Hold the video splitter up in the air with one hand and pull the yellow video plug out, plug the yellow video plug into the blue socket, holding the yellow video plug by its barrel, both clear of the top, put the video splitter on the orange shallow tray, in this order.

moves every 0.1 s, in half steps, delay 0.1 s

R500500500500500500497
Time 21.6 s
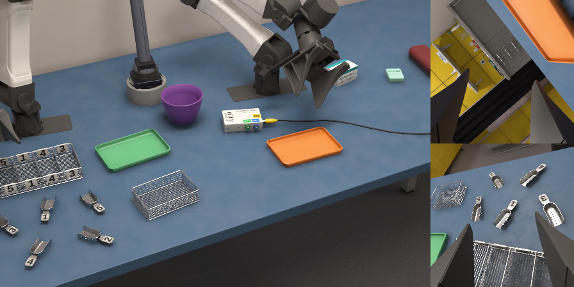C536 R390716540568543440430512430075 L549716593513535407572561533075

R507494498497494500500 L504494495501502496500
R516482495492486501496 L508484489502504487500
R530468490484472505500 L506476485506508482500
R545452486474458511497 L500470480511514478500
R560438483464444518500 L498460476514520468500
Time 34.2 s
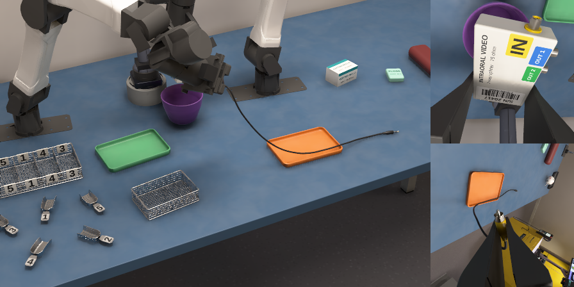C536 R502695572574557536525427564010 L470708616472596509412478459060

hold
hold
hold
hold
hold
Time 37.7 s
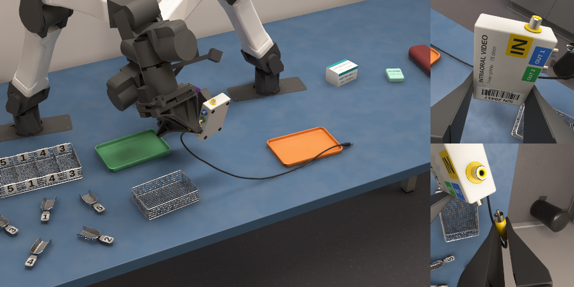C536 R489699537530590468568456441010 L493710556563550441436491424060

R506508499
hold
hold
hold
hold
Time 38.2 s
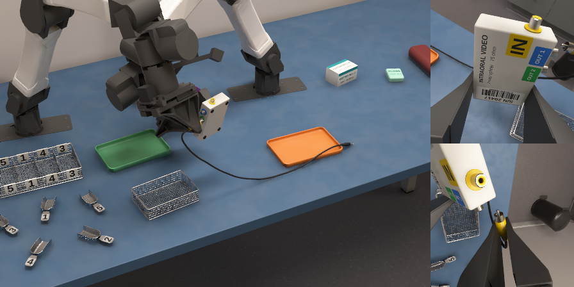C536 R490699537530590468567456441010 L493709556563549440435491424060

hold
hold
hold
hold
hold
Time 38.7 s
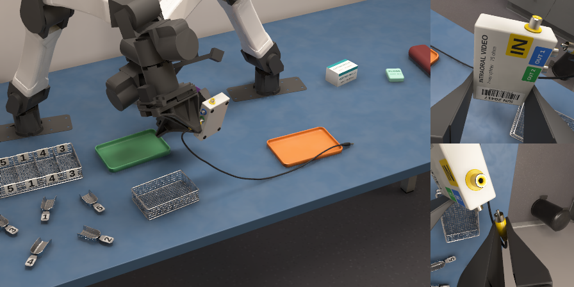C536 R490699537530590468567456441010 L493709556563549440435491424060

R496508505500496507500
R490506510498492513500
R484502515498488519500
R480498520498486523500
R484498521499486522500
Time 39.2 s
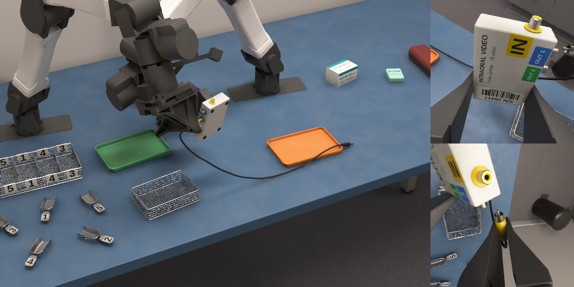C536 R488698538528590468569458442010 L493709556563549440435491424060

R487506520499488522500
R490514517
hold
hold
hold
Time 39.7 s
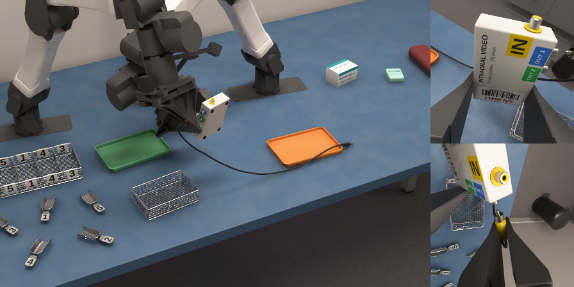C536 R487697540523592468575462445010 L493709556563549440435491424060

hold
R506510502
R510510503499494504500
R514510505
R514510508
R516510512499492504500
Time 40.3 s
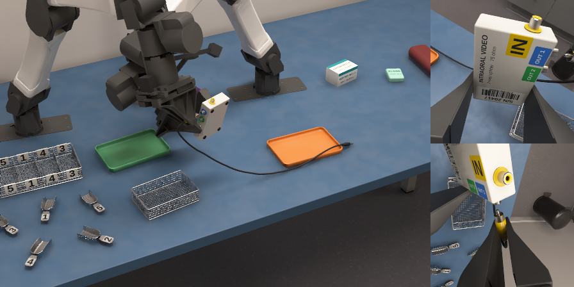C536 R487697540522592468575463445010 L493709556563549440435491424060

R515508514
R515508514499492504500
R513510512499492504500
hold
R510510510
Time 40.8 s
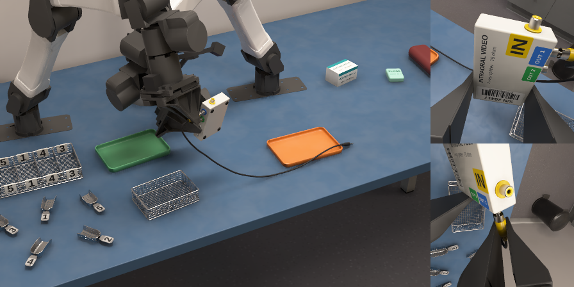C536 R489697542523592468576463447010 L493709556563549440435491424060

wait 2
R534504541512488494500 L472474487491510498500
R558498573523482482500 L452466484489518504500
R577482610533474472500 L435458476486524505500
R591466646543464462500 L423450470485528504500
R608454683552454454500 L412440464483534500500
